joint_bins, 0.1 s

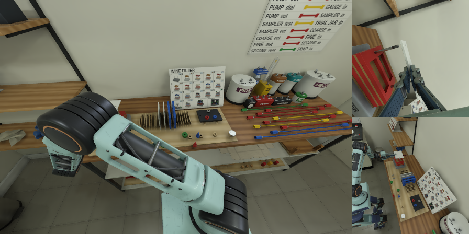R joints -63 52 9 95 -107 87 56, 494 464 198, 99 -10 -1, 1 -1 100, 4. Torso joints 352. Base. Camera -1 124 638, 68 -9 -73, -14 -99 0

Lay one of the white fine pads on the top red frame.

128 127 128 131 126 126 130 0 128 128 128 128
